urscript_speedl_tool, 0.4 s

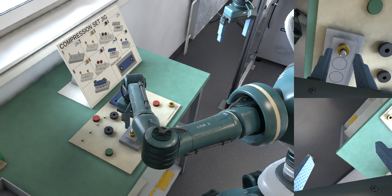R 365 607 1043, 0 100 0, -90 0 -43, 110. L -6 842 758, 0 100 -1, -87 1 50, 38. Base. Camera 933, 4 67 74, 100 -5 0

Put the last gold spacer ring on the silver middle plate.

speedl(in_tool([0.000, 0.000, 0.000, 0.00, 0.00, 0.00]), a=5) # right
rq_move(0) # right
speedl(in_tool([-0.132, -0.017, -0.049, 0.00, 0.00, 0.00]), a=5) # left
rq_move(168) # left
set_base([0.000, 0.000, 0.000])
